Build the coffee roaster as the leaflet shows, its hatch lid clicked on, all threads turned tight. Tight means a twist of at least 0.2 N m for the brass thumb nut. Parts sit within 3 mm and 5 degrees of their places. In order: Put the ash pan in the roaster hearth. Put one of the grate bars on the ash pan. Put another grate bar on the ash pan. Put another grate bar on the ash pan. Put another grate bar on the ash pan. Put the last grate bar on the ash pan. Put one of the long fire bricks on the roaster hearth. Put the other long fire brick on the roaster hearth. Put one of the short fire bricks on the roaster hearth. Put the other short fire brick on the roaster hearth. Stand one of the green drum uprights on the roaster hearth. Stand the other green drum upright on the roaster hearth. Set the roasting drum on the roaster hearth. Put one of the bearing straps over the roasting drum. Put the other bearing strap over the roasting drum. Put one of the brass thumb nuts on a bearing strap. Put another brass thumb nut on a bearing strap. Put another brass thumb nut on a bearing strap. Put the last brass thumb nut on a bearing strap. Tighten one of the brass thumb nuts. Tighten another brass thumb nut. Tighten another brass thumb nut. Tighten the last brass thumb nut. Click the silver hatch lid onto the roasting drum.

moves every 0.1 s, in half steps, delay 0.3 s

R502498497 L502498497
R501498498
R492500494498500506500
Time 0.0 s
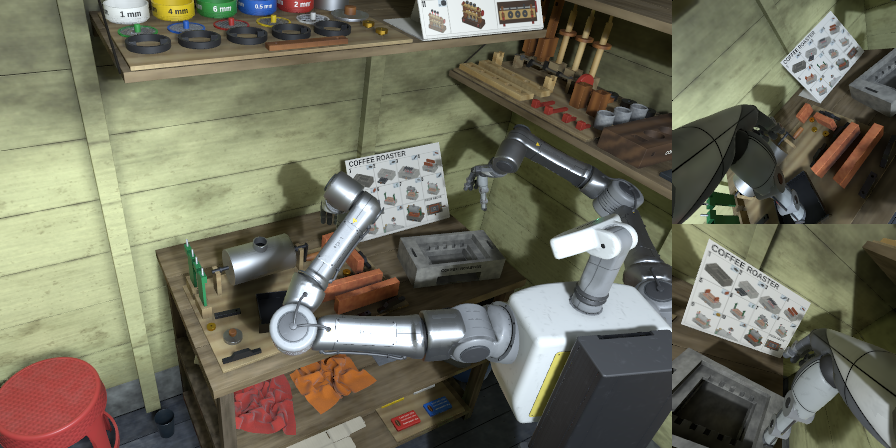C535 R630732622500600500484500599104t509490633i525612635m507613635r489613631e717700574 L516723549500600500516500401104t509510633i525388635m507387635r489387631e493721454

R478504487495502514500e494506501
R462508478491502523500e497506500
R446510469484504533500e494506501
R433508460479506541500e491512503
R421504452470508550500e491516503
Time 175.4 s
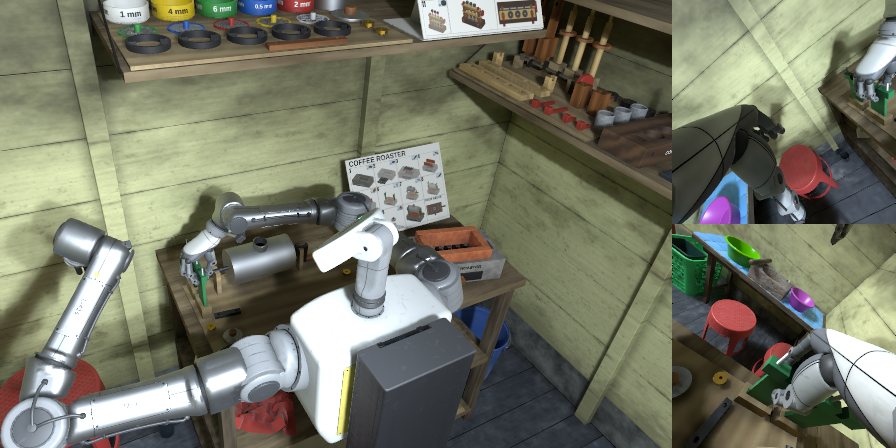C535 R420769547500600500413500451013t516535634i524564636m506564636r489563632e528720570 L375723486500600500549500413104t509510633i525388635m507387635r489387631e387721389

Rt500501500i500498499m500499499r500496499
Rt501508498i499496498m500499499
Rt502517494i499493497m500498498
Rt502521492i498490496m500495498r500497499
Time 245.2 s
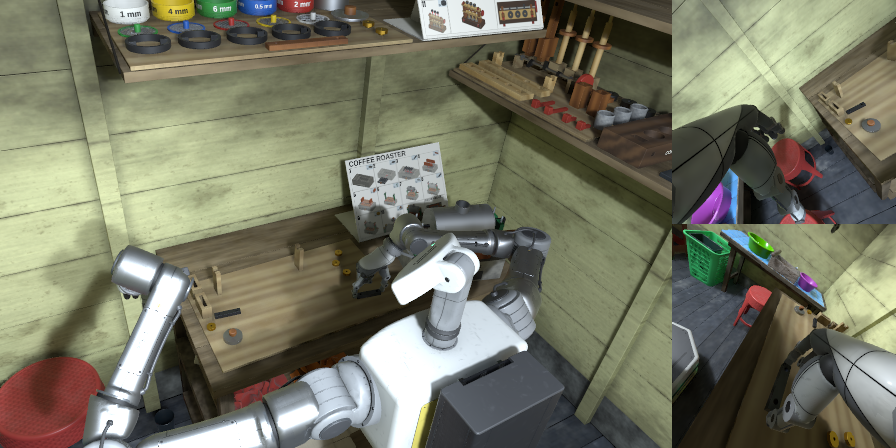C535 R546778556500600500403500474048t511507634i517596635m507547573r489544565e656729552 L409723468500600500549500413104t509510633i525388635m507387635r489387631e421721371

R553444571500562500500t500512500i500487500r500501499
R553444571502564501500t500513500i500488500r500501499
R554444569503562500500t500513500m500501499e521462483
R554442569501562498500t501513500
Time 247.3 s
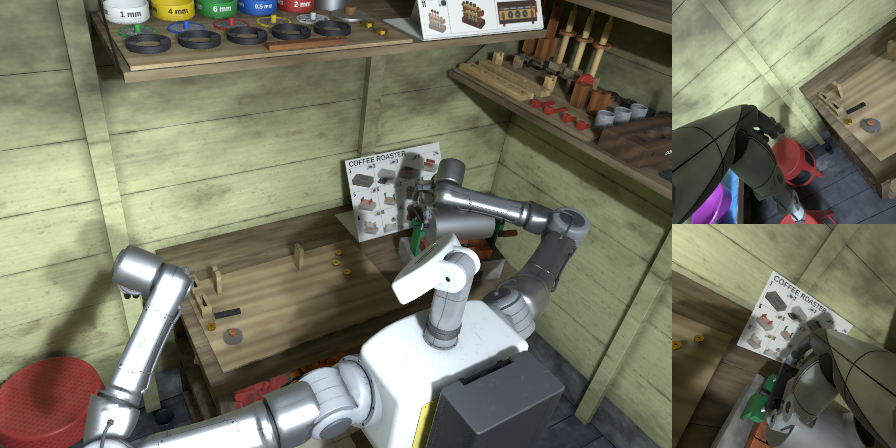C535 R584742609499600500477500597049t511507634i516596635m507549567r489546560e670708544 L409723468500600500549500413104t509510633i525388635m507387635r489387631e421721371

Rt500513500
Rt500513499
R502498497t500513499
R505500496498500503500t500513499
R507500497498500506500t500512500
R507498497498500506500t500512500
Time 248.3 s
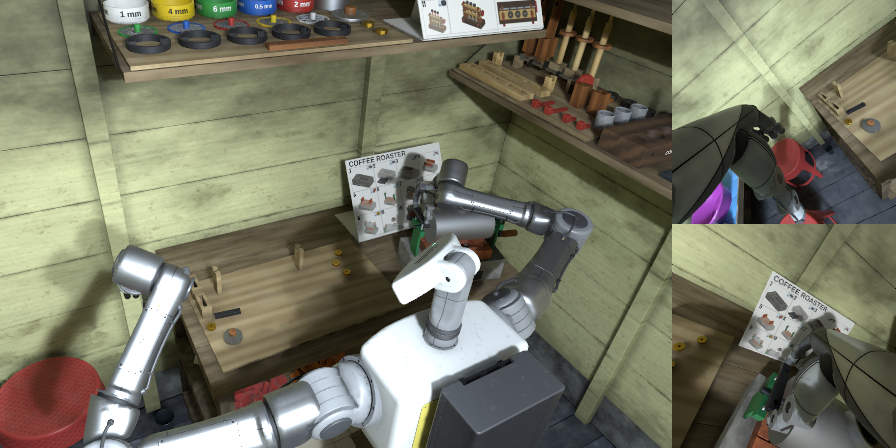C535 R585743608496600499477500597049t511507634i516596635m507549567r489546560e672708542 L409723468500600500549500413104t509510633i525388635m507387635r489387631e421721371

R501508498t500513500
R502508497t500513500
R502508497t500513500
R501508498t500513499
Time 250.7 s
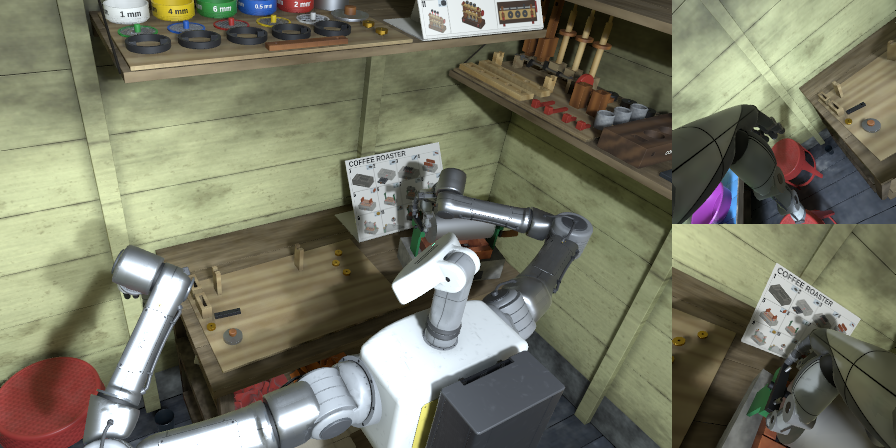C535 R585748608496600499477500597052t511505634i516598635m507549567r489546560e672709542 L409723468500600500549500413104t509510633i525388635m507387635r489387631e421721371

Rm500500506r500497507
Rt500499500m500500506r500499506
Rt500499500i501500500m500500505
Rt499497500i503503500m500499513
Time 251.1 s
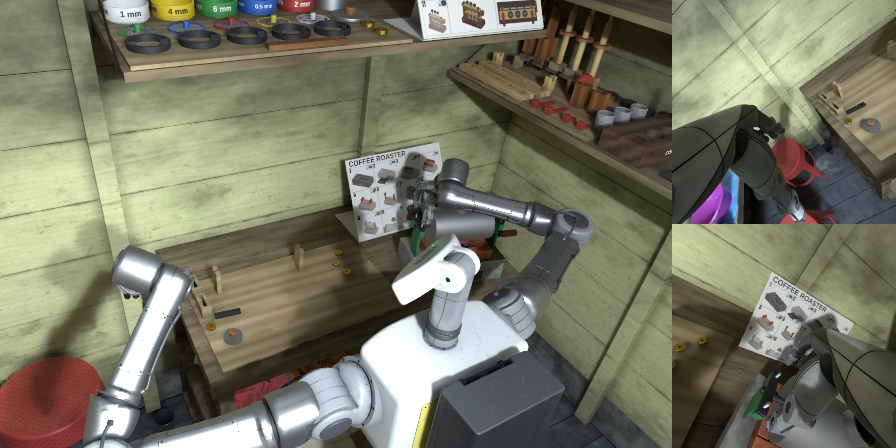C535 R585742608496600499477500597055t511503634i516600635m507548573r489544566e672708542 L409723468500600500549500413104t509510633i525388635m507387635r489387631e421721371

Rt499493500i506507501m499507533
Rt498490500i506507501m499535552r500500501
Rt499491499i507508500m500557545
Ri503505499m501552524r500500501
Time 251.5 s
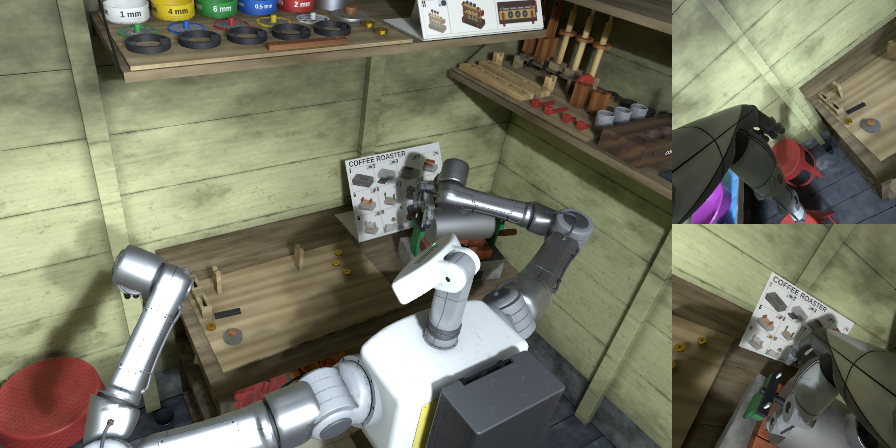C535 R585742608496600499477500597058t510501634i518602635m507547584r489543570e672708542 L409723468500600500549500413104t509510633i525388635m507387635r489387631e421721371

Ri502503499m501535505
Rt500499500m501516500
Ri501501500
hold
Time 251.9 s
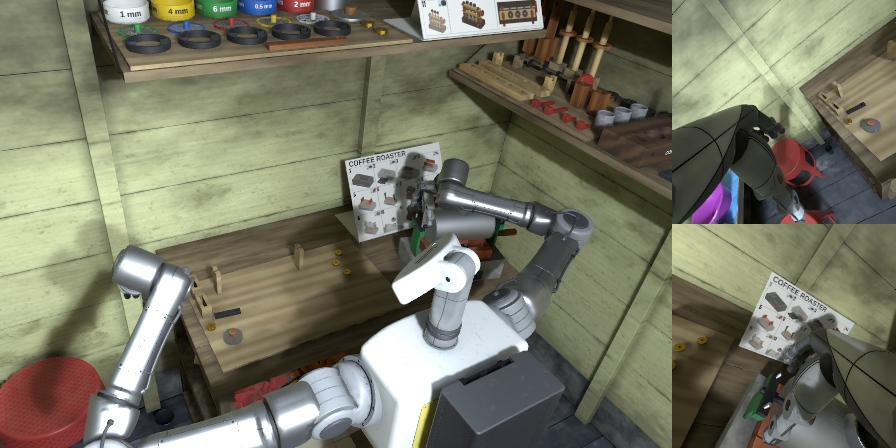C535 R585742608496600499477500597100t509491633i525611635m506602635r489543571e672708542 L409723468500600500549500413104t509510633i525388635m507387635r489387631e421721371

R489496492t501506501i500495501m500495500
R467492484t502510501i500491501m500491500e477504518
R439496472500498500500t502512501i500490500m500488500e458512532
R414512459t502510500m500489500e444526542
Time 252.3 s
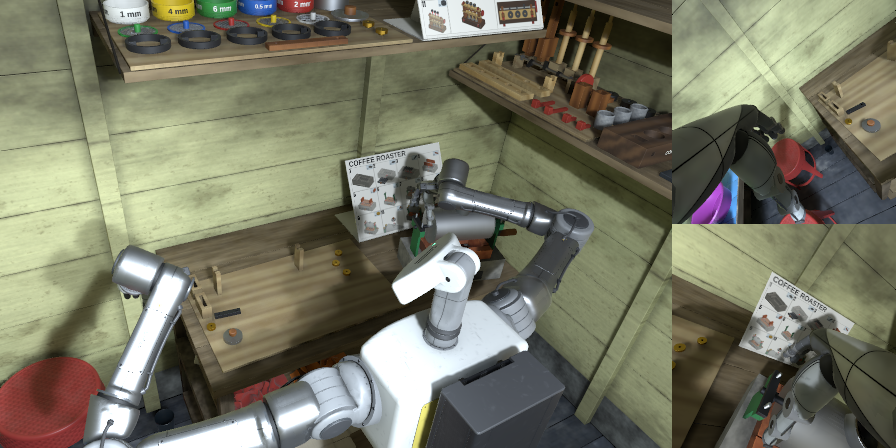C535 R585742608496600499478500597104t509490633i526612635m507613635r489543571e671708543 L409723468500600500549500413104t509510633i525388635m507387635r489387631e421721371

R398526453501496498500t502509500i500495499m500489500
R395530451t502509500i500493500m500489500
R397530452500498500500t502510500i500491500m500489500
R398532451500496500500t502510500i500489500m500489500
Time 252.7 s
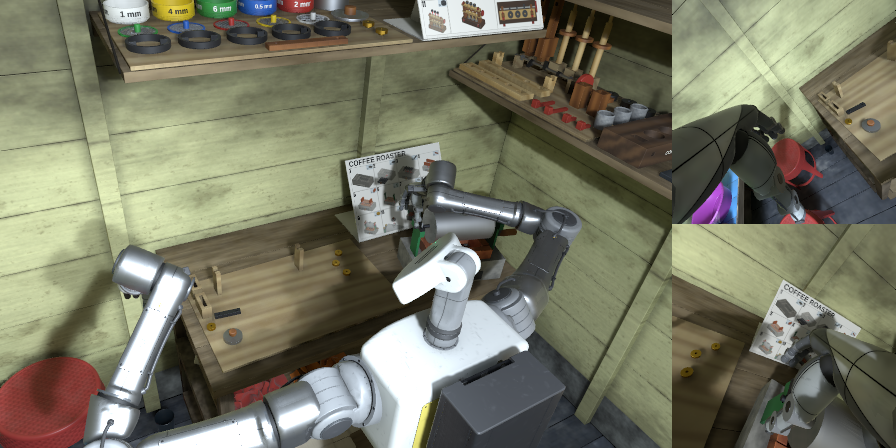C535 R569744601496600499476500597080t511504634i525600636m507599635r489543571e660713551 L409723468500600500549500413104t509510633i525388635m507387635r489387631e421721371

R397532452t502509500i500490500m500489500
R397532452500496500500t501509500i500489500m500489500e397530528
R395532451t501509500i500489500m500489500e392526522
R396534450500498500500t501509500i500489500m500495500e389528515
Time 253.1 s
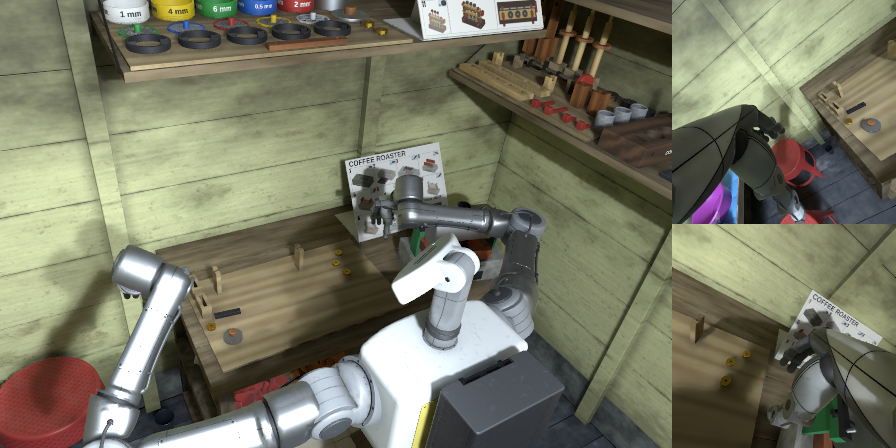C535 R546751591497600499474500596056t513515634i525589636m507585635r489543571e640721560 L409723468500600500549500413104t509510633i525388635m507387635r489387631e421721371

R398534451500496500500t500503500i500494500m500496500e394526509
R398532453t501503500i500495500m500498500
R398532453500496500500
R399530452t500506499i500496499m500497499r500500499
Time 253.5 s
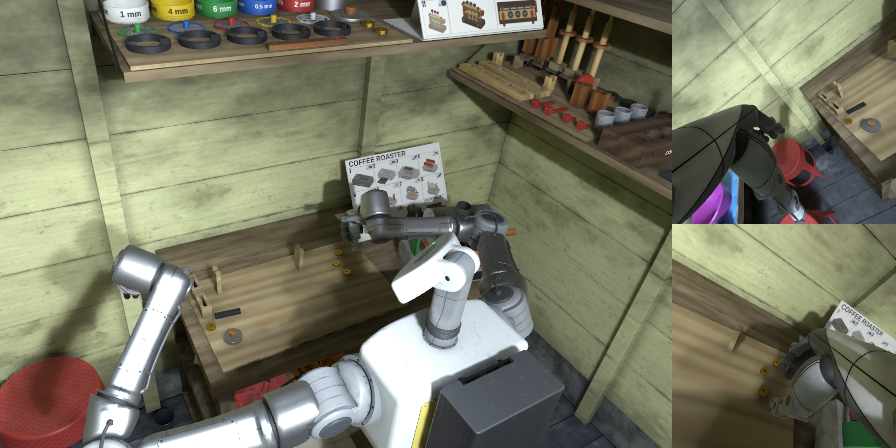C535 R526757582498600499473500596035t514525634i525577636m507574635r489543571e622726563 L409723468500600500549500413104t509510633i525388635m507387635r489387631e421721371

R398530451502498501500t500502500i500499500m500499500r500500501
R397532452502496501500r500500501e395514476
R397532452m500501500r500500501e399508471
R398532453502496501500m500501500
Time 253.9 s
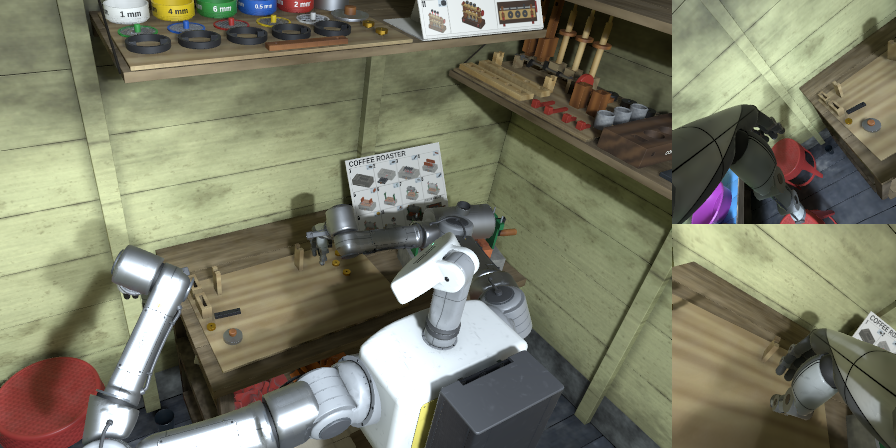C535 R500766571499600499470501595026t515529634i525571635m507571635r489543571e593732561 L409724468500600500549500413104t509510633i525388635m507387635r489387631e421721371

R398532453
R398530453502498501500
R398532451500496500500e402504441
R397532452e402498434
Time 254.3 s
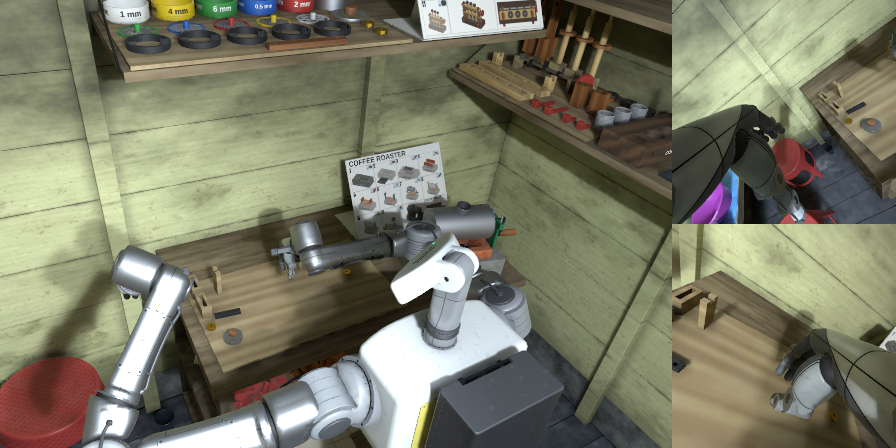C535 R479772562499600499468501595027t515529634i525572636m507572635r489543572e576733556 L409724468500600500549500413104t509510633i525388635m507387635r489387631e421721371

R402532456502498501500e409500427
R411532460
R428532467500498503500
R453534477500496503500e455506449
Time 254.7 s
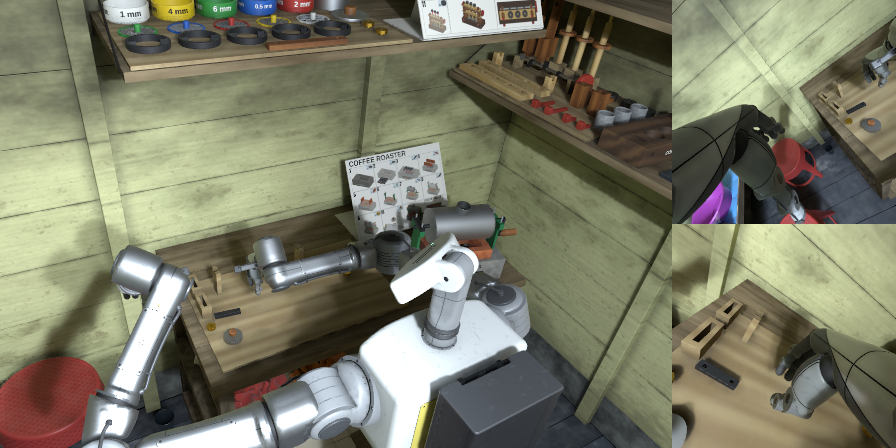C535 R453781550501600499466501594027t515529634i525572636m507572635r489543572e549734539 L409724467500600500549500413104t509510633i525388635m507387635r489387631e421721371

R476526488e476500471
Re491498489
R502498501
hold
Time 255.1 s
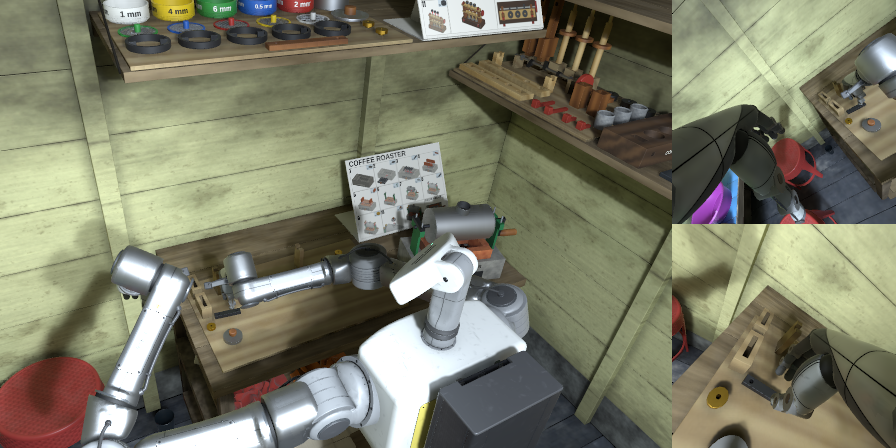C535 R439788543501600500464501593027t515529634i525572636m507572635r489543572e538735528 L409724467500600500549500413104t509510633i525388635m507387635r489387631e421720371

hold
hold
hold
R504498501
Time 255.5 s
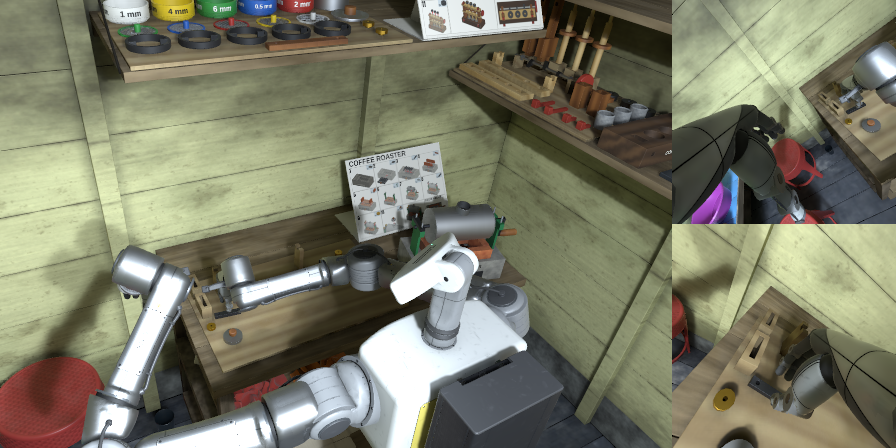C535 R438789543500600500464500593027t515529634i525572636m507572635r489543572e538735528 L409723468500600500549500413104t509510633i525388635m507387635r489387631e421721371

hold
hold
hold
R504510498e493496495
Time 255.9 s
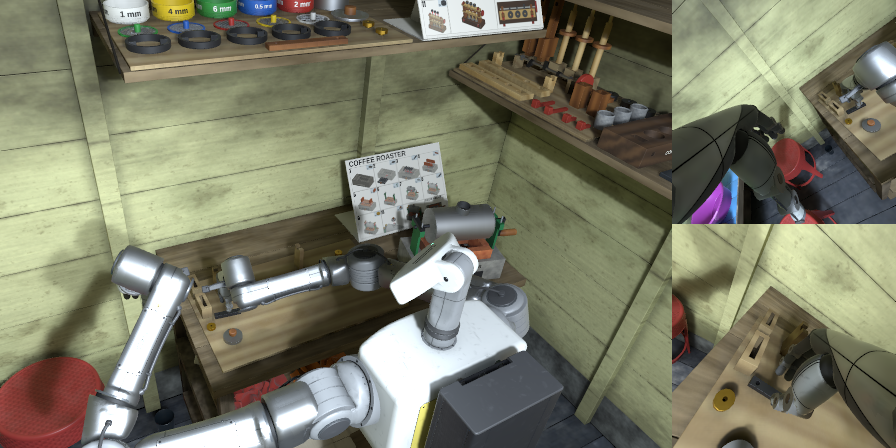C535 R438789544500600500464500593027t515529634i525572636m507572635r489543572e538735528 L409724468500600500549500413104t509510633i525388635m507387635r489387631e421721371

R504524498502500501500e495492497
R503528500e493490495
R503528500e493492493
R503522500e491494491
R504514498e493494493
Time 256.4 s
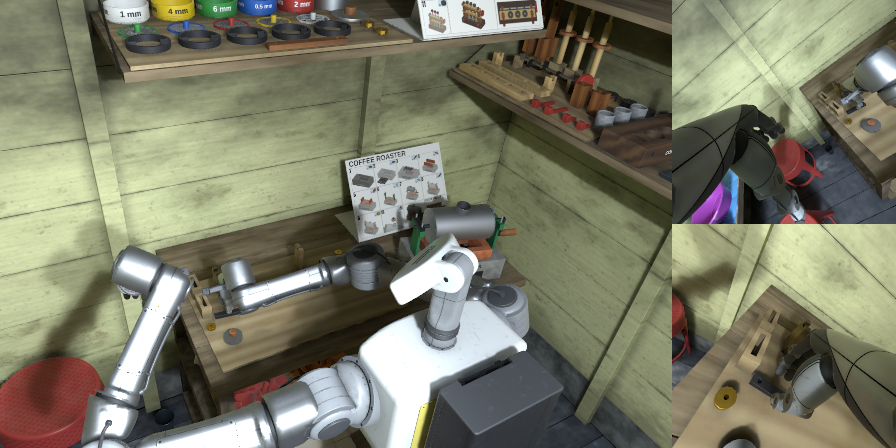C535 R438793544500600501464499593027t515529634i525572636m507572635r489543572e538733528 L409723468500600500549500413104t509510633i525388635m507387635r489387631e421721371

hold
hold
R504498501
hold
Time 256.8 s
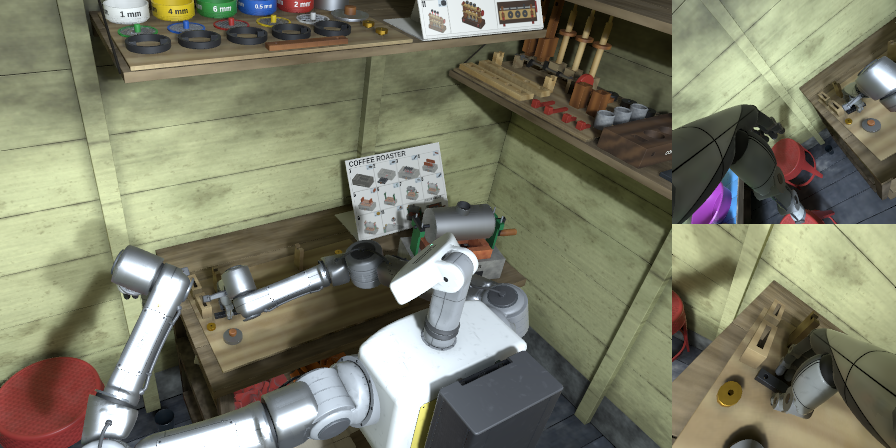C535 R438797544500600501464499593027t515529634i525572636m507572635r489543572e537732528 L409723468500600500549500413104t509510633i525388635m507387635r489387631e421721371

R503498500t500502500i500497500m500499500
Rt501505500i500494500m500495500
Ri500494500
Rt501505500i500493500m500495500
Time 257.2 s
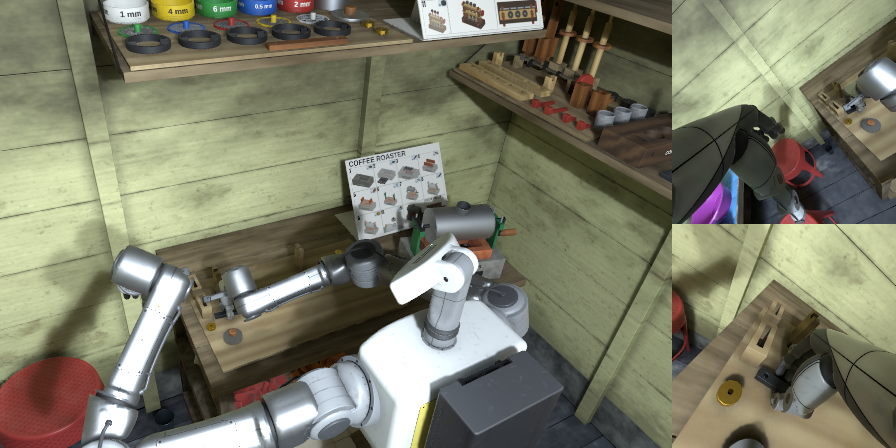C535 R439797544500600500464500593027t515529634i525572636m507572635r489543572e537732528 L409724468500600500549500413104t509510633i525388635m507387635r489387631e421721371

Rt501504500i500493499m500495500
Rt501504500i500493499m500495500
Rt500500499i500498499m500495500
Rt500502500i500498500m500499500
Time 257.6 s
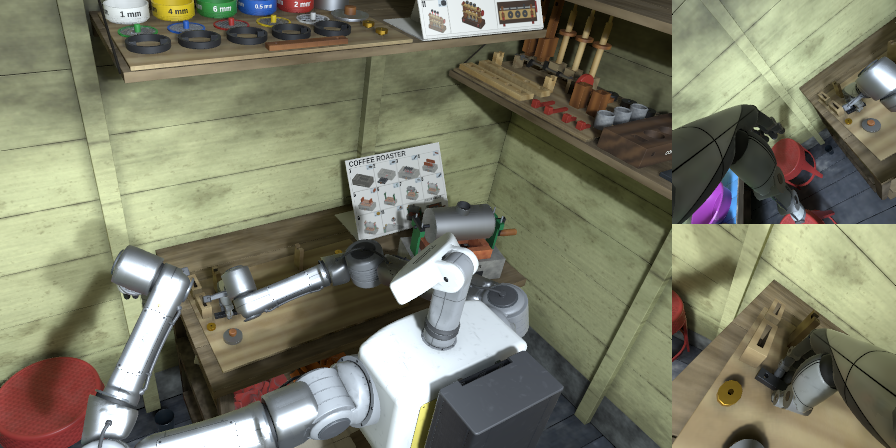C535 R439797544500600500464500593016t516534634i525565636m507567635r489543572e537732528 L409724468500600500549500413104t509510633i525388635m507387635r489387631e421721371

Rt501507498i499497499m500498499r500500499
Rt501512497i499495498m500498498r500500497
R506496499500502500500t501514496i499493497m499495497
R518476503500504500500t501513497r500500497
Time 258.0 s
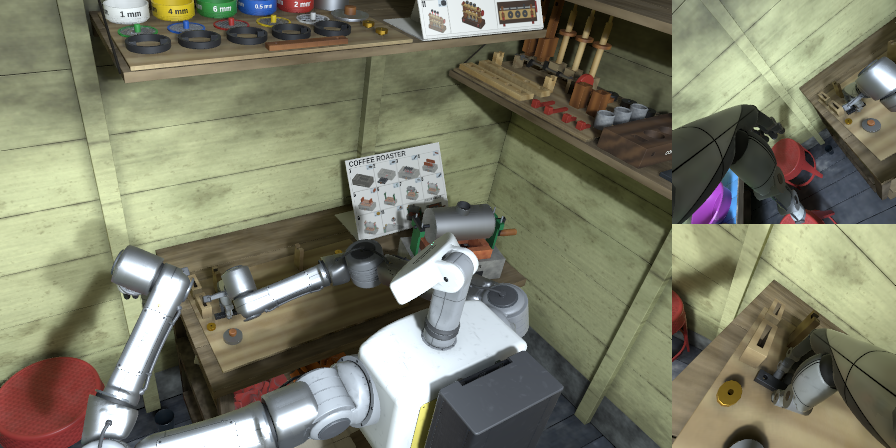C535 R438797544500600500464500593014t516533634i526563636m507563636r489543572e537732528 L409724468500600500549500413104t509510633i525388635m507387635r489387631e421721371

R536454508500508500500t501512497r500500497
R571448518500514500500t501512497m500495498r500500497
R605456524500522500500t501512496r500500497e566480570
R621464529500526500500t501512496r500500497e577482571
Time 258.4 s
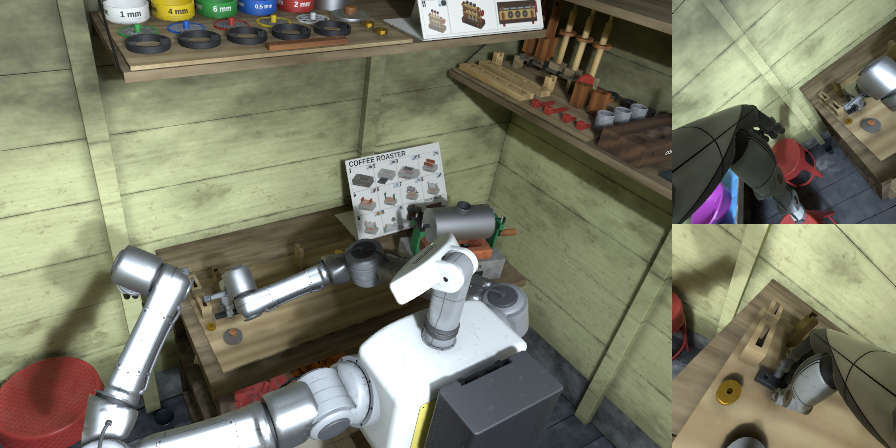C535 R440796544500600500465500594012t516535634i526562635m507564635r489543569e538731529 L409724468500600500549500413104t509510633i525388635m507387635r489387631e421721371

R623468530498526499500t501512496r500501497e580486563
R623470530498528499500t501512497r500501497e579492555
R623472530500528497500t501512497r500501497e579494548
R623472530500528497500t501512497r500501498e580480543
